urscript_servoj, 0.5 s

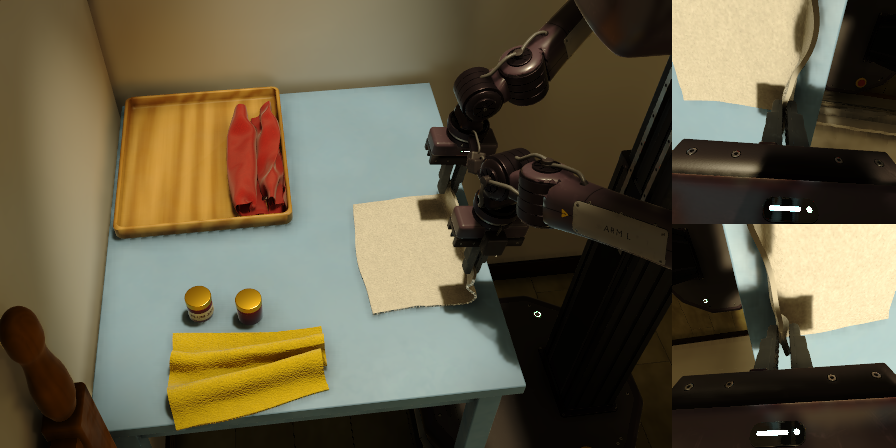R joints -33 9 -32 104 30 -62 -87, 234 -103 64, 12 0 -99, 99 0 12, 11. L joints -8 32 -58 104 -8 -68 -19, 234 79 65, 13 0 -99, -99 -1 -13, 3. Torso joints 944. Base. Camera 547 810 1039, -8 -65 -75, -99 12 0
servoj([-0.5770, 0.1541, -0.5521, 1.8211, 0.5290, -1.0828, -1.5236]) # right
rq_move(229) # right
servoj([-0.1403, 0.5652, -1.0075, 1.8122, -0.1396, -1.1913, -0.3292]) # left
rq_move(248) # left
set_torso([0.944])
set_base([0.000, 0.000, 0.0000])

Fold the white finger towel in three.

servoj([-0.3680, 0.0384, -0.4458, 1.6645, 0.4441, -1.4251, -1.5673]) # right
rq_move(242) # right
servoj([-0.2449, 0.1535, -0.4318, 1.6106, -0.6455, -1.4194, -0.4858]) # left
rq_move(245) # left
set_base([0.000, 0.000, 0.0003])
